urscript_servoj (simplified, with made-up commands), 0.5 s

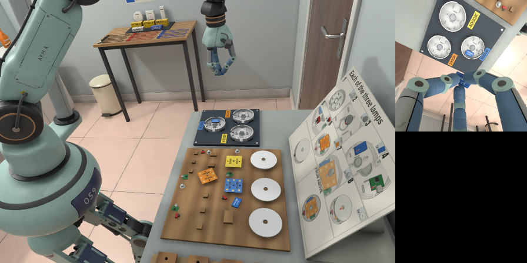R joints -40 33 72 -6 69 -138, 447 368 233, 0 -1 -100, -100 1 0, 10, tips 0 -11 144, 13 5 145, -14 5 146. Torso joints 264. Base. Camera 589 -440 617, -24 75 -61, 97 20 -14
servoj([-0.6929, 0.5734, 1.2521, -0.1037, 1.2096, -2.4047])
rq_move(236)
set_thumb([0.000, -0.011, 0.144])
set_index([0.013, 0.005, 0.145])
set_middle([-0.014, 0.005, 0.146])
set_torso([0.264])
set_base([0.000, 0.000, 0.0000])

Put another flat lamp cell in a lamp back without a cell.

servoj([-0.6687, 0.6303, 1.2528, -0.0604, 1.0686, -2.4422])
rq_move(255)
set_thumb([0.000, -0.007, 0.142])
set_index([0.003, 0.001, 0.140])
set_middle([-0.002, 0.001, 0.140])
